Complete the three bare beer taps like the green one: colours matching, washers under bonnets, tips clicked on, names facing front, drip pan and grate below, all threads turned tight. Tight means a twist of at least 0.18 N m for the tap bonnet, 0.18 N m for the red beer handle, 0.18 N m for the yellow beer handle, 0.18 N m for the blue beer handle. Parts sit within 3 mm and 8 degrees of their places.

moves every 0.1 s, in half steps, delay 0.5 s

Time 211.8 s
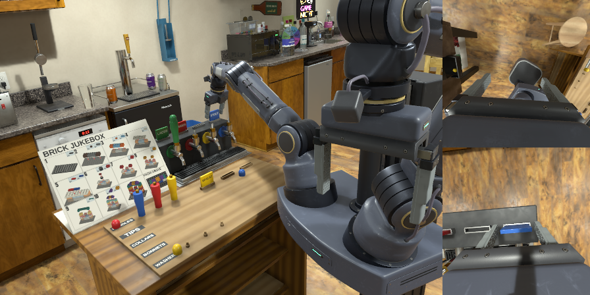C522 R483623660479595523573500568078e516561571 L546562350500600500427500568110e612522388

R538436462498500498500
R556452435
R557478411498500498500
R544506393498500498500
R521528381496500496500
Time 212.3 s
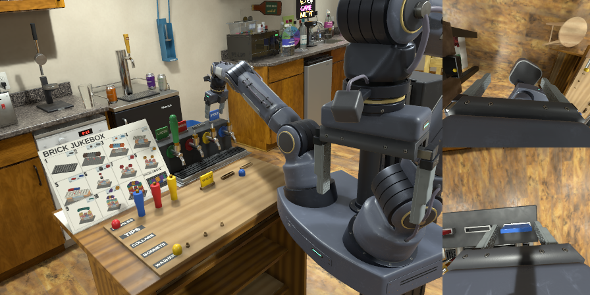C522 R483619659479595523573500568078e516558569 L546562351500600500427500568110e612522388

R499536378
R481542379496500496500
R473544381
R469544382
R467542382496500498500
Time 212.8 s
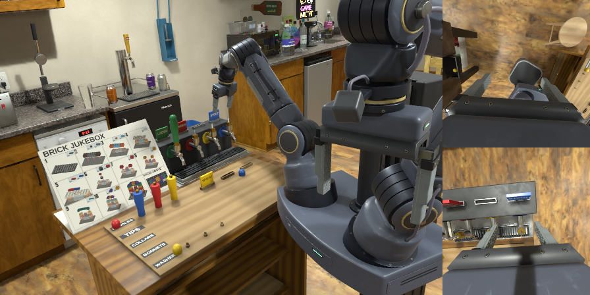C522 R495613638480596521573500568078e524534549 L546562350500600500427500568110e612522388

R467542384496500496500
R467544382496500496500
R467544382
R467544384496500498500
R470546386
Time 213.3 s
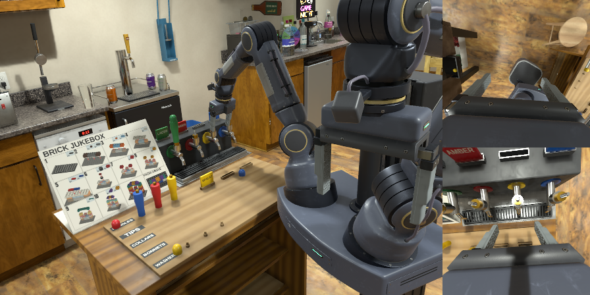C522 R489625605482596519573500568078e533524537 L546562350500600500427500568110e612522388

R470548390498500498500
R479540417498502498500
R487530447
R494518472
R500506492498500500500
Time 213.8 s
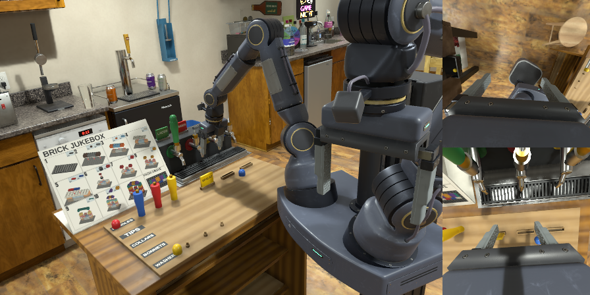C522 R480637574485597517573500569078e533523533 L546562350500600500427500568110e612522388

hold
hold
hold
hold
hold
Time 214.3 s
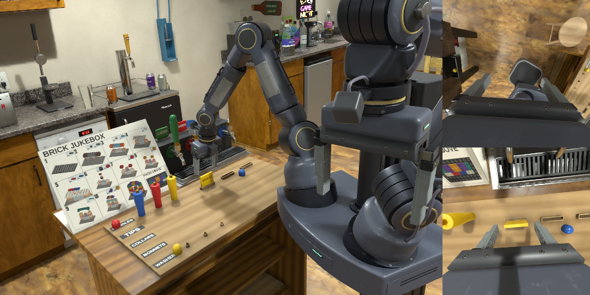C522 R475645557486598516573500568078e526524530 L546562350500600500427500568110e612522388

R500500502
hold
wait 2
R502522500
R504546500
R502550502
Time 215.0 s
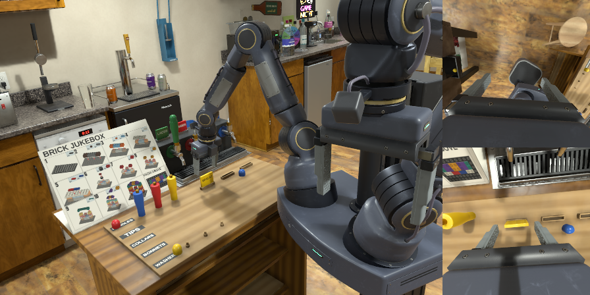C522 R475645558486598515573500568078e525525530 L546562350500600500427500568110e612522388

R502538502
R502520500
hold
hold
R502498500500498500472
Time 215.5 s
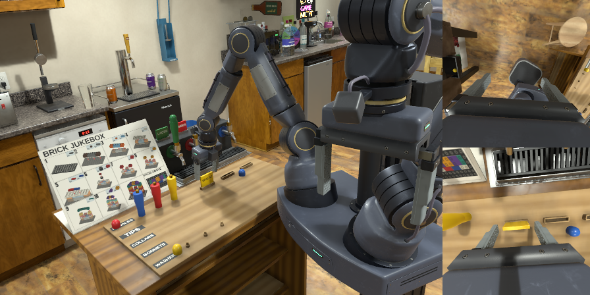C522 R476652558486598515573500568078e521527530 L546562350500600500427500568110e612522388

hold
hold
hold
hold
hold
hold
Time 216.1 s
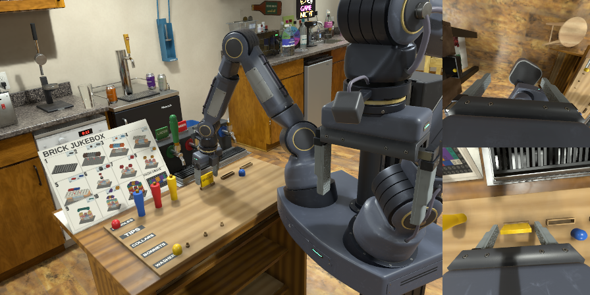C522 R475656558486598515573500568078e516529530 L546562350500600500427500568110e612522388

hold
R502472500
R502446504
R505432520500502502500
R506432540502500502500
R508430568504500502500
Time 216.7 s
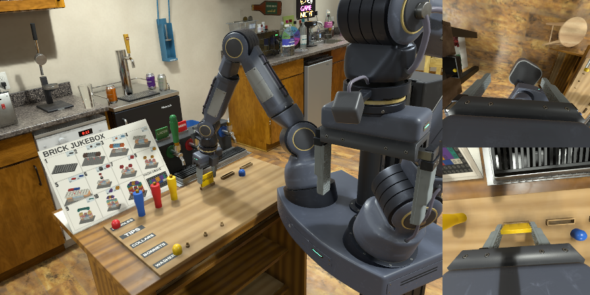C522 R475656558486598515573500569059e516529530 L546562350500600500427500568110e612522388

R511428592506500504500
R512428603506500504500
R512430603506500504500
R512432605506500504500
R512432607508500504500
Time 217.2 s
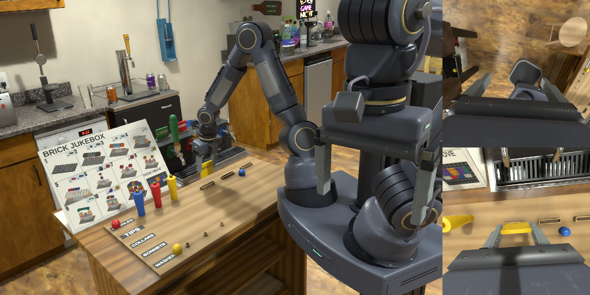C522 R476641564485598516573500569059e531523532 L546562350500600500427500568110e612522388

R512434605508500504500
R512432607506500504500
R506436608506500504500
R496440610506500504500
R478450611506500504500
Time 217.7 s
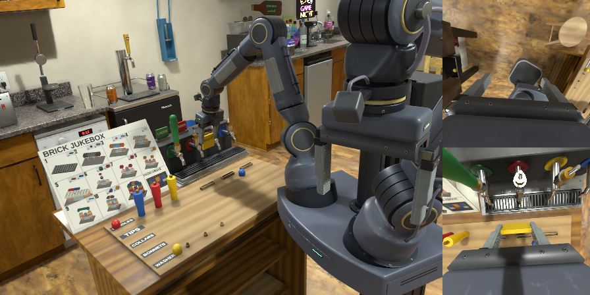C522 R479624589482596521573499569059e538522535 L546562350500600500427500568110e612522388

R460464608508500504500
R445498595508500504500
R440530577508500506500
R453556553508500506500
R474566530508500504500
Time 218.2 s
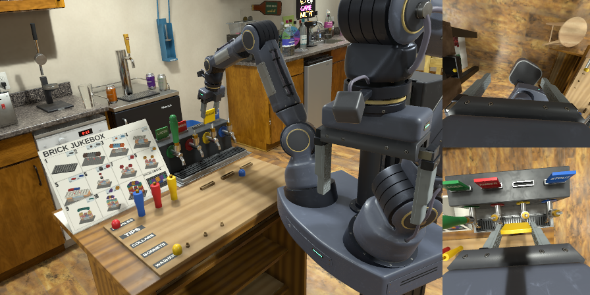C522 R480605621479594526573497569059e526529541 L546562350500600500427500568110e612522388

R491554511506500504500
R500532502
R502510498502502502500
R502502498
hold
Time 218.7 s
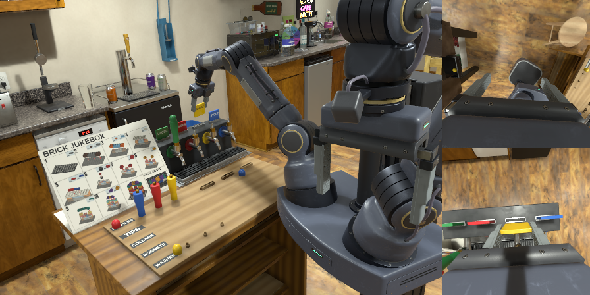C522 R467609640476592531573495569059e513542552 L546562350500600500427500568110e612522388

hold
hold
hold
R502496498
hold
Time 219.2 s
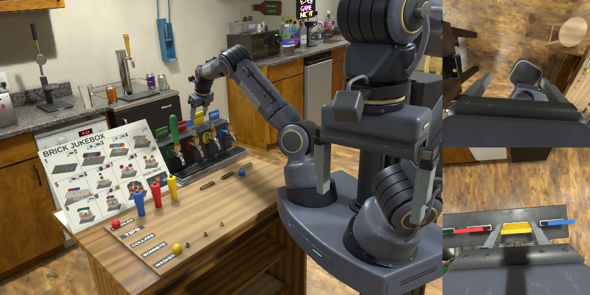C522 R466618642475591534573495568059e511545553 L546562350500600500427500568110e612522388

hold
R502498498
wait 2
R504502498
R504506496
R502506494
R502504494
R502502496496498498500
R500502498492500496500
R500504500488500493500
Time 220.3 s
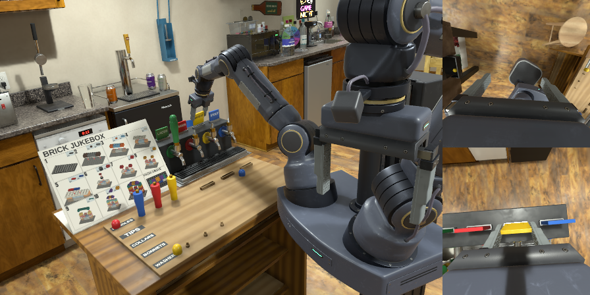C522 R466618642475591534573495568059e511544552 L546562350500600500427500568110e612522388

R498506502483500491500
R500506502481500491500
R500506502485500491500
R500506502488500493500
R502506502488500495500
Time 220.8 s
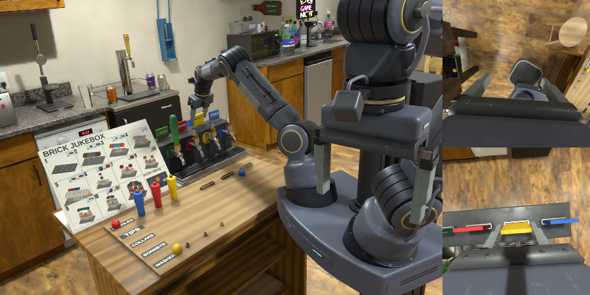C522 R465619641478593529573496568059e510547554 L546562350500600500427500568110e612522388

R502506502
R502506500
hold
hold
hold
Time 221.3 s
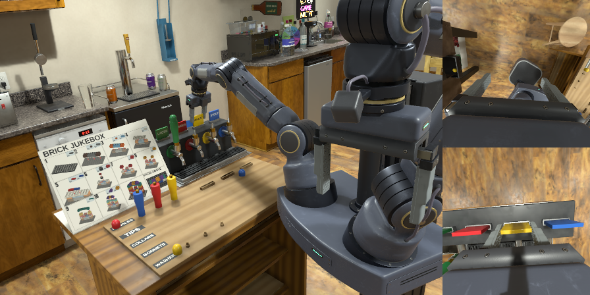C522 R465621642485597517573499569059e507556561 L546562350500600500427500568110e612522388

R502500500500500500519
hold
hold
hold
hold
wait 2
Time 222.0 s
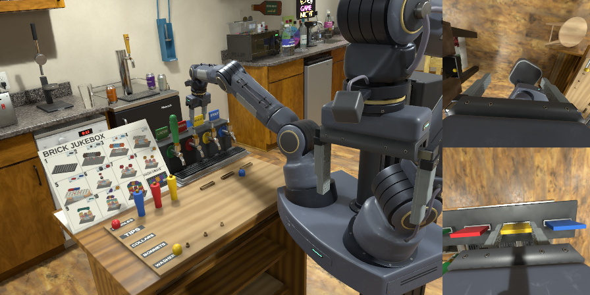C522 R465622642486598515573500569059e507559563 L546562350500600500427500568110e612522388

hold
hold
hold
hold
hold
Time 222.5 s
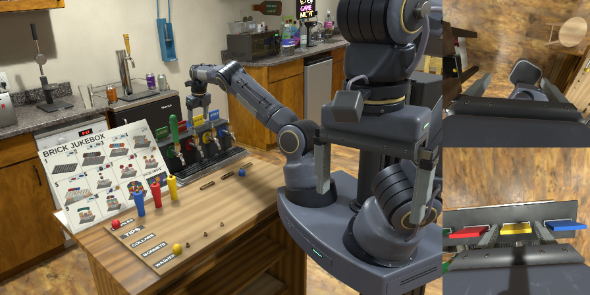C522 R465623643486598515573500569078e507559563 L546562350500600500427500568110e612522388

hold
R504494498
R508470494498496498500
R515446485498490498500
R538440460498484498500
R556450431496480496500e527410438
R554474401496478494500e534404422
R538502384496476494470
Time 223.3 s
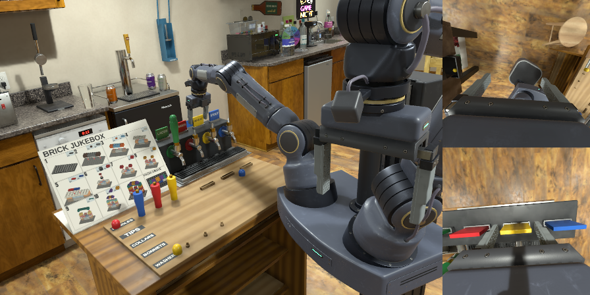C522 R465622643486598515573500569078e507559563 L546562350500600500427500568110e612522388

R509522371496476494500
R481526375496476494500
R461528376496476494500
R453528378496476494500
R453528380498476494500
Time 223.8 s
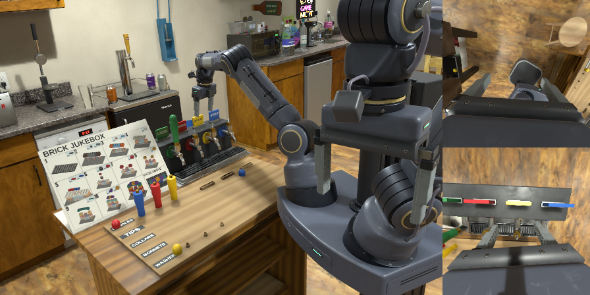C522 R475611626487599510560500580078e516537548 L546562350500600500427500568110e612522388

R453530380498476494500
R453530382498478494500
R453528384498478494500
R451528383498476494500
R451530383498476494500
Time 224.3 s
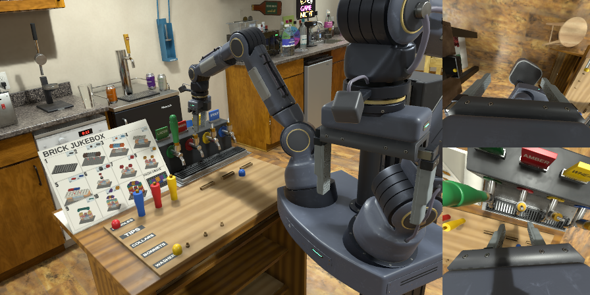C522 R469618596490599505543500590048e522529538 L546562350500600500427500568110e612522388

R456532388498478494500
R458532392498478494500
R465530416498482496500
R479524445500486496500
R493514474
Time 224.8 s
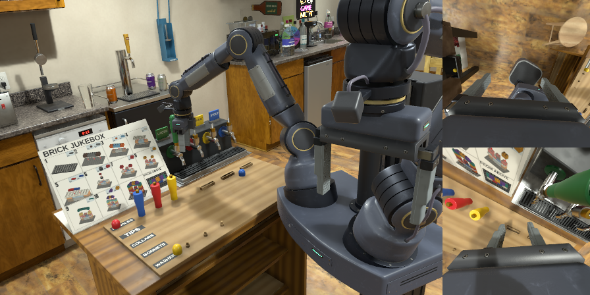C522 R456626564495600502522499598048e519528531 L546562350500600500427500568110e612522388

R500504492
hold
hold
hold
hold
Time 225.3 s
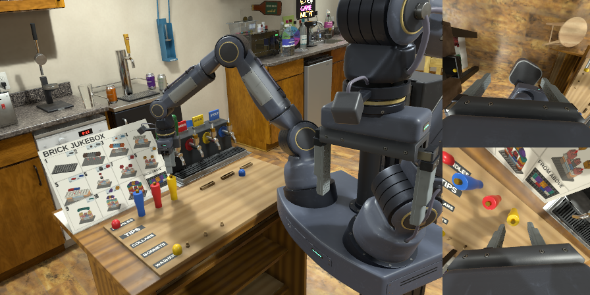C522 R446635538500600501503499600048e508532523 L546562350500600500427500568110e612522388

hold
R502500502
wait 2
R502498502
hold
R500508502
R500526502
R502540500
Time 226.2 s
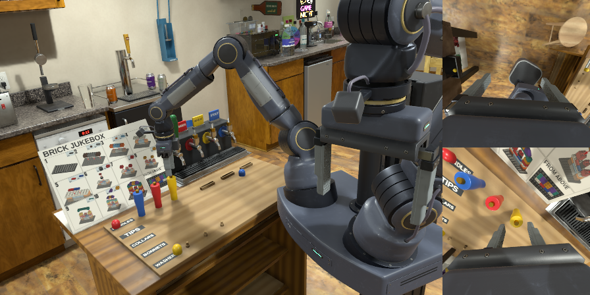C522 R446635539500600500503500600048e508532524 L546562350500600500427500568110e612522388

R502546500
R502544500
R502534500
R502518500
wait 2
R502498500498500500473
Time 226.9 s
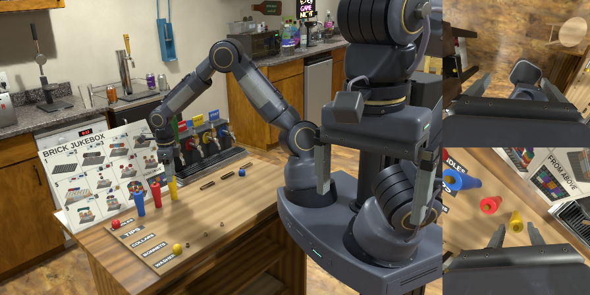C522 R445644539501600500503500600048e503536524 L546562350500600500427500568110e612522388

hold
hold
hold
hold
hold
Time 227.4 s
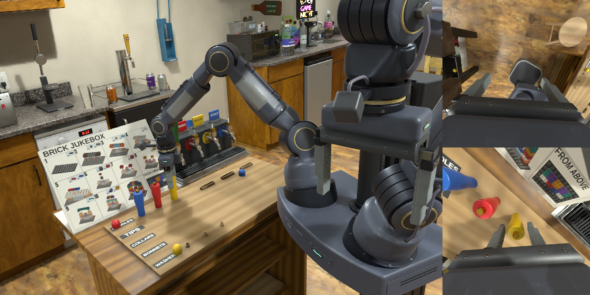C522 R445648539500600500503500600048e502537524 L546562350500600500427500568110e612522388

hold
hold
R502470500
R502438504500498502500
R507408516500488502500
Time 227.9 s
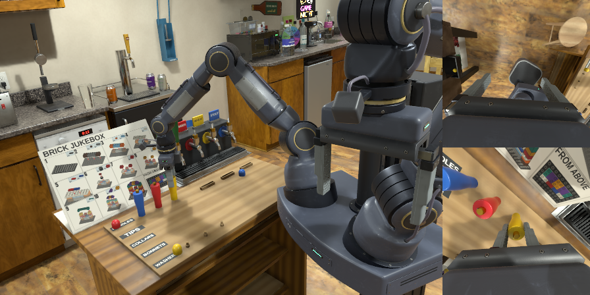C522 R445648539500600499503501600032e502537524 L546562350500600500427500568110e612522388

R516392531500476500500
R530398562500460500500
R541420590500448500500
R548442605500442500500
R550454613502440500500
R553464615502442500500
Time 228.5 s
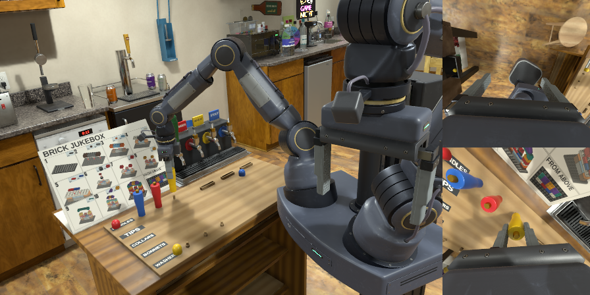C522 R446634541499600500497500600031e512531526 L546562350500600500427500568110e612522388

R553468615502442500500
R553470615500440500500
R553470617500440500500
R551470615502442500500
R553470619502440500500
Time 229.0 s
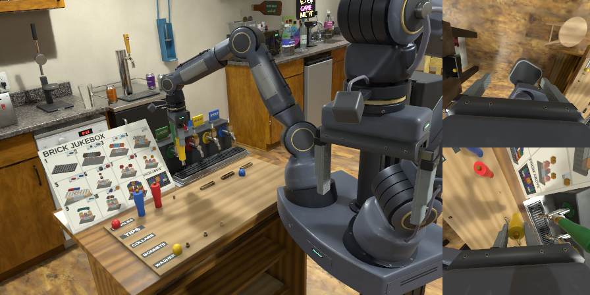C522 R457616567500600500450500587031e523527535 L546562350500600500427500568110e612522388

R552474613500440500500
R550476607500440500500
R541482588502440502500
R530488564502442502500
R520496543502452500500
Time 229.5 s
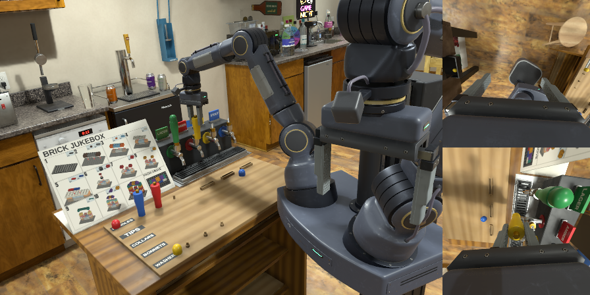C522 R470609595500600500415500553031e523530542 L546562350500600500427500568110e612522388

R513502525502466500500
R507500510500482500500
R504498502500494500500
hold
hold
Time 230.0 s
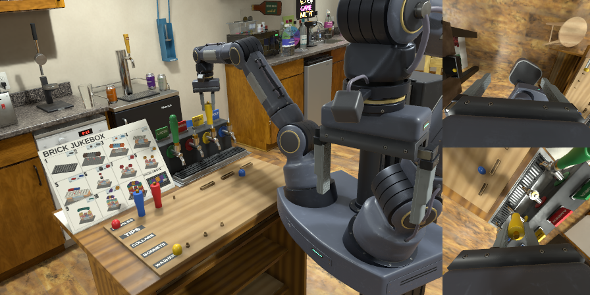C522 R481603622500600500400499497031e521540555 L546562350500600500427500568110e612522388

hold
hold
R502498496
hold
hold
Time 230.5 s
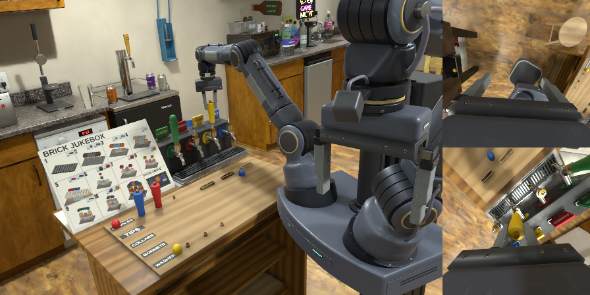C522 R482604624500600500401500485031e521541556 L546562350500600500427500568110e612522388

hold
R502498498
R500500498
R500502498
R500506500
R502508500
R502510500
R502510498
R502510498
R502508498
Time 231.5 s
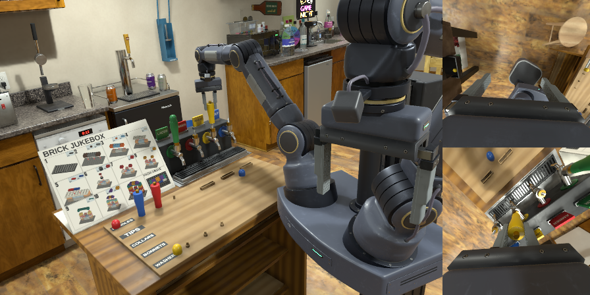C522 R482605624500600500401500485031e521541556 L546562350500600500427500568110e612522388

R502508498
R502510500
R502510500
R502506498
hold
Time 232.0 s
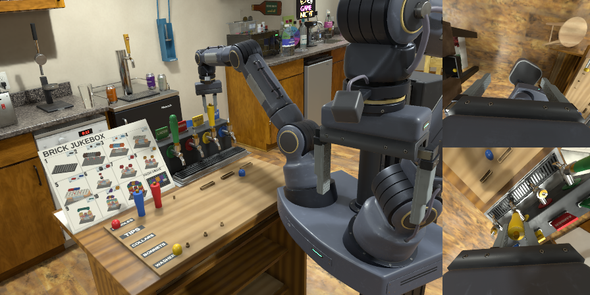C522 R482608624500600500401500485031e520541556 L546562350500600500427500568110e612522388

hold
R500502498500546500500
R500502498500592500500e483502491
R500502498500612502500
R500502498500612502500
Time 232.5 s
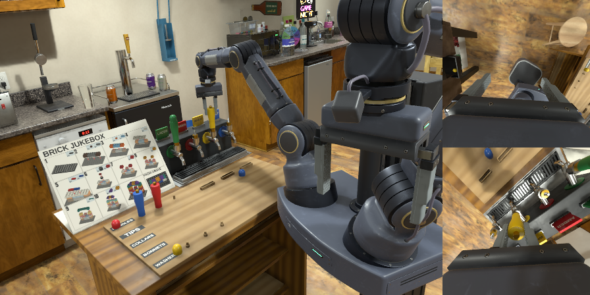C522 R482610624500600500401500485032e520541556 L546562350500600500427500568110e612522388

R500502498500616500500
R500502498500616500500
R500502498500614502500
R500502498500612502500
R498502498500614500500
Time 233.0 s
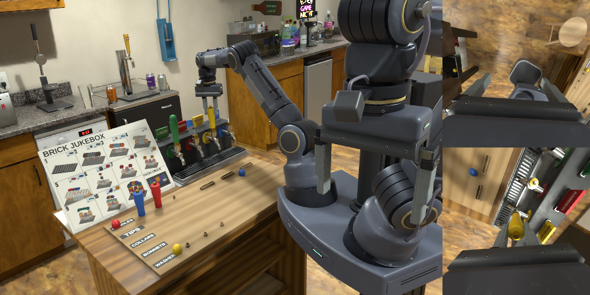C522 R482610624500600500407500536031e518541555 L546562350500600500427500568110e612522388

R498502500500614500500
R498502500500616502500e479508491
R498500500500614502500
R498500500500614500500
R498500500500614500500
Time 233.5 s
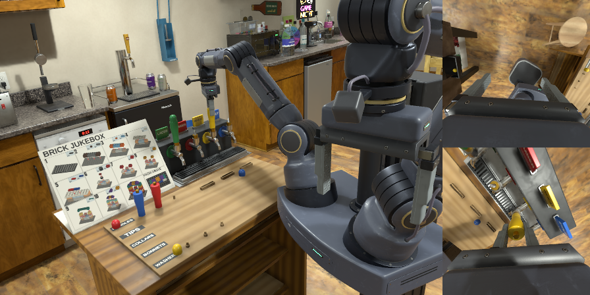C522 R482610624500600500495500600031e514542553 L546562350500600500427500568110e612522388

R500500500500616500500
R500500500500614500500
R500500500500612500500
R500500500500612500500
R500500500500614500500e480514493
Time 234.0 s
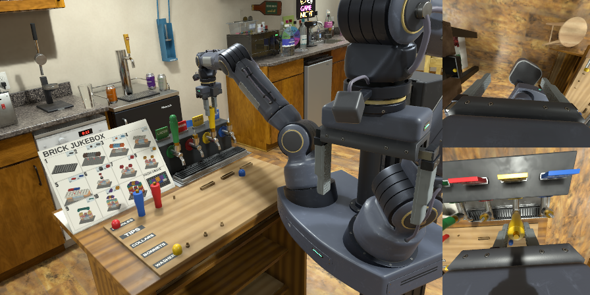C522 R482610624500600500578500562031e511544551 L546562350500600500427500568110e612522388

R500500500500614500500
R502500500500614500500
R502500500500612500500
R502500500500610500500
R502500500500612500500e482516495
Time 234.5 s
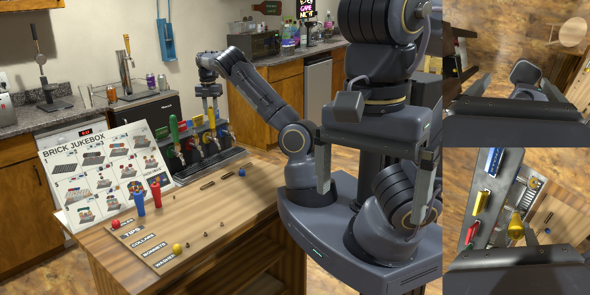C522 R482610624500600500588500453031e506546550 L546562350500600500427500568110e612522388

R502500500500614500500
R502500500500614500500
R502500498500614500500
R502500498500610500500
R502500498500584500500e486516497
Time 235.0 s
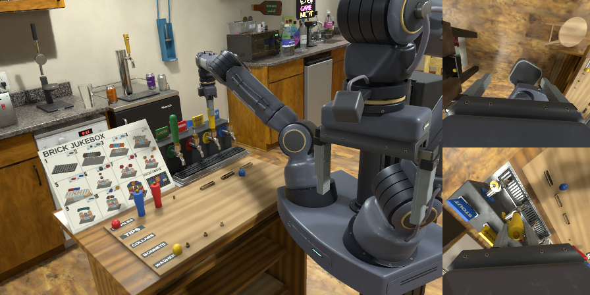C522 R482610624500600500514500401031e503549549 L546562350500600500427500568110e612522388

R502500498500558500512
R502500498500534500500
R502500498500510500500
R502500498500462500500
R502500498500416500500
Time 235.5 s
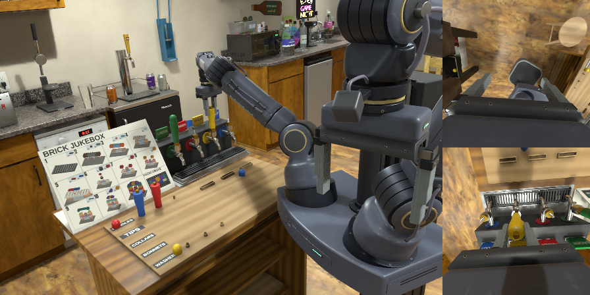C522 R482610624500600500422500438031e499552548 L546562350500600500427500568110e612522388

R504498500500394500500
R504498500500390500500
R502496500500394500500e510490503
R502498500500390500500
R502498500500390502500
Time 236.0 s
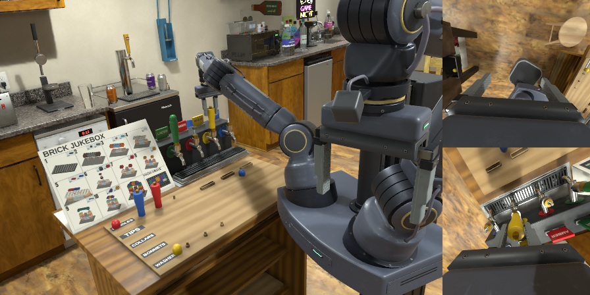C522 R482611624500600500412500453043e498554547 L546562350500600500427500568110e612522388

R504498500500392502500
R504498500500394500500
R502498498500392500500
R502498498500392500500e510492501
R502498500500390500500
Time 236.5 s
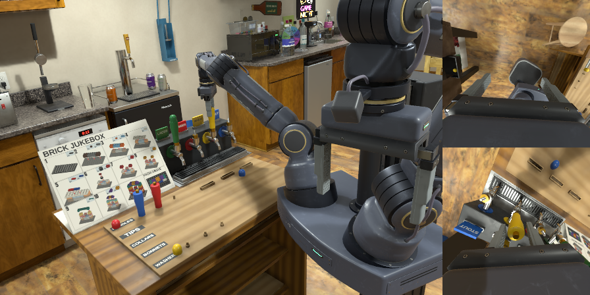C522 R482611624500600500502500400043e503549549 L546562350500600500427500568110e612522388

R502498500500392500500
R502498500502392500500
R502498498500390500500
R502498498500390500500
R502498500500390500500
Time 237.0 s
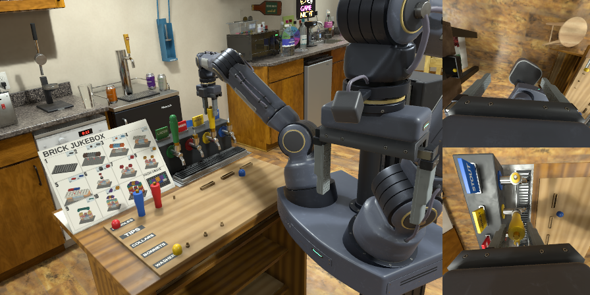C522 R482611624500600500579500439043e506547550 L546562350500600500427500568110e612522388

R502498500500394500500
R502498500500392500500e510496503
R504498498500392502500
R502498498500392500500
R502498500500392500500
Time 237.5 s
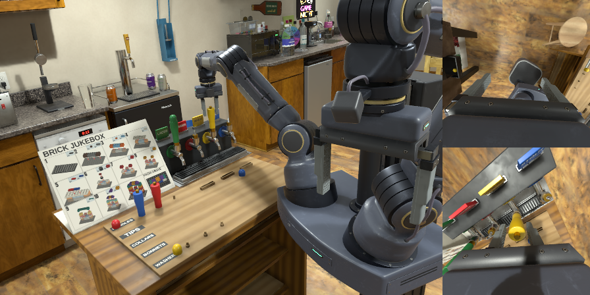C522 R482611624500600500590500544043e511544552 L546562350500600500427500568110e612522388

R502498500500392500500
R504498500500394500500
R502498498500392500500
R502498500502390502500
R502498500502390502500
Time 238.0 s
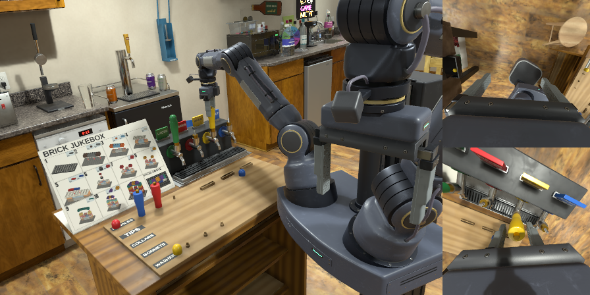C522 R482611624500600500522500598043e513543553 L546562350500600500427500568110e612522388

R502498498500394500500
R502498498500392500500e504500504
R502498500500398500481
R502498498500430500500
R502498500500470500500
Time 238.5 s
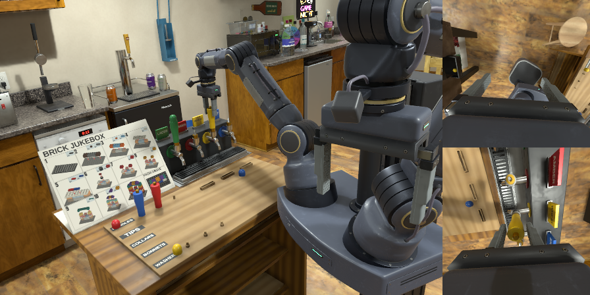C522 R482611624500600500429500570043e517542555 L546562350500600500427500568110e612522388

hold
R502498498500498500500
R502498498
hold
hold
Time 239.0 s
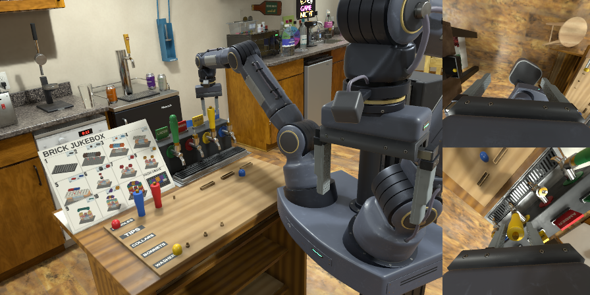C522 R482611624500600500401500490043e519541556 L546562350500600500427500568110e612522388

hold
R500498498500544500500
R500498498500590500500
R500498498500608500500
R500498498500610500500
R500498498500608500500
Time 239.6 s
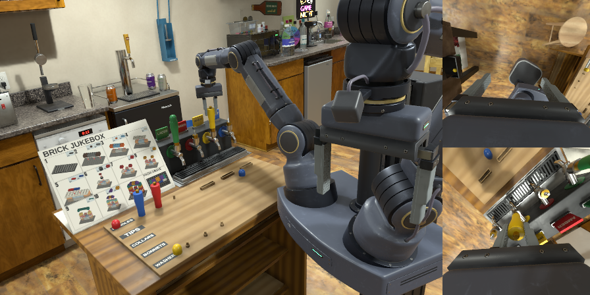C522 R482611624500600500401500486032e519541556 L546562350500600500427500568110e612522388

R500498498500610500500
R500498498500608500500
R500498498500610500500
R500498498500612500500
R498498498500608500500
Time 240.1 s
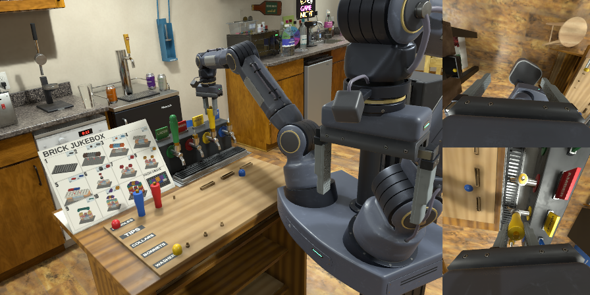C522 R482611624500600500429500570032e517542555 L546562350500600500427500568110e612522388

R498498500500608500500e479508491
R498496500500608500500
R498496500500608500500
R500496500500610500500
R500496500500610500500
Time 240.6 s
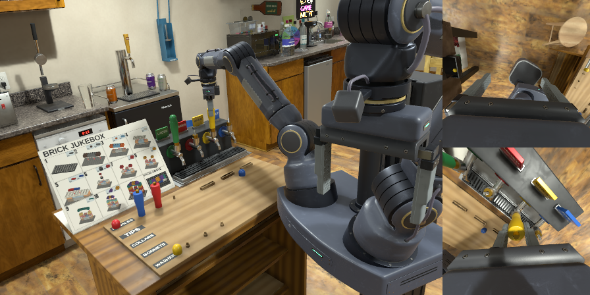C522 R482611624500600500511500599032e515542553 L546562350500600500427500568110e612522388

R500496500500610500500
R500496500500610500500
R500496500500612500500e480514495
R500496500500608500500
R500496500500608500500
